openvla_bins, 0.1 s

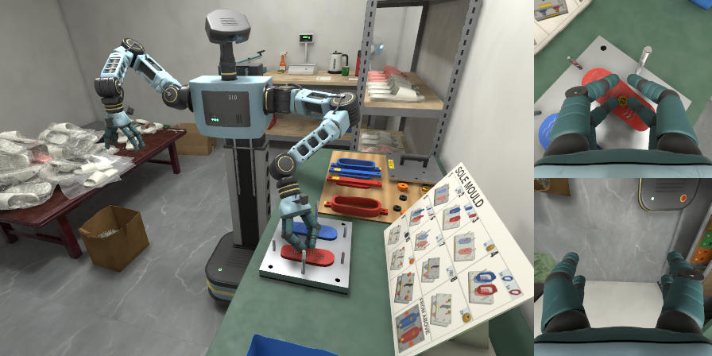R -554 -128 1117, 3 88 48, 97 8 -22, 112, tips 19 -66 131, 19 66 131, -19 66 131, -19 -66 131. L 102 179 770, 26 95 -18, -93 20 -30, 10, tips 19 13 131, 19 -13 131, -19 -14 131, -19 14 131. Base. Camera 603, -3 -88 -48

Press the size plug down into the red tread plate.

128 128 128 128 128 128 255 128 128 128 128 128 128 128 128 128 128 128 128 128 128 128 137 126 131 0 128 127 128 128 129 128 128 129 128 128 127 128 128 128 128
